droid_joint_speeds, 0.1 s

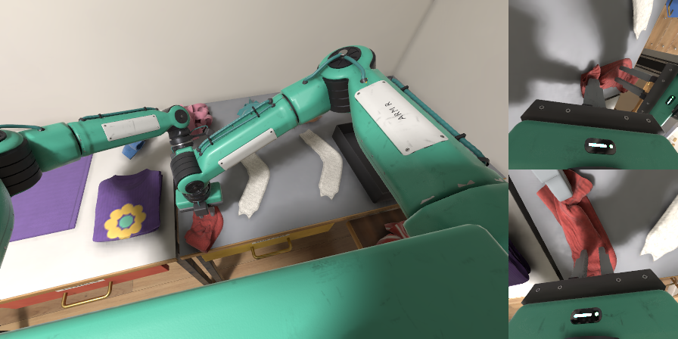R joints 88 6 -114 106 80 -68 102, 424 64 816, 1 0 -100, 0 -100 0, 22. L joints 79 21 -105 72 123 -90 -34, 530 86 819, -66 -12 -74, -73 -13 67, 0. Torso joints 631. Base. Head -12 54. Camera 126 -14 1413, 57 -12 -81, -21 -98 0

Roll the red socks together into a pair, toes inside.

[0.00, 0.00, 0.00, 0.00, 0.00, 0.00, 0.00, 0.80, 0.00, 0.00, 0.00, 0.00, 0.00, 0.00, 0.00, 1.00, 0.000, 0.000, 0.000, 0.00, 0.00, 0.00]
